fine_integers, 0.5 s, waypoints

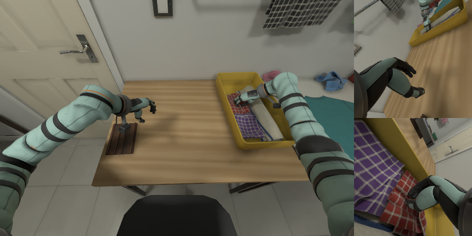R 606 -339 37, 22 -3 -97, 13 99 0, 11, tips 13 29 103, 18 51 105, 3 53 105. L 446 112 153, 10 -9 -99, -77 63 -13, 40, tips 13 -13 104, 18 -66 105, 3 -66 105. Base. Head 0 46. Camera 143 -1 550, 59 0 -81, 0 -100 0
60568,-33926,3722,1945,29111,-258,1081,1310,2884,10346,1773,5146,10478,345,5303,10499,44601,11230,15333,-13172,27831,-1892,3991,1252,-1320,10447,1799,-6574,10522,336,-6569,10522,0,0,0,-10,7990

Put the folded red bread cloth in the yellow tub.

60515,-33838,3668,1947,29111,-257,0,1408,4109,10043,1676,4314,10257,347,4770,10351,44591,11206,15340,-13170,27828,-1888,3976,1252,-1303,10446,1801,-6502,10520,332,-6606,10522,18,-1,0,-10,7986
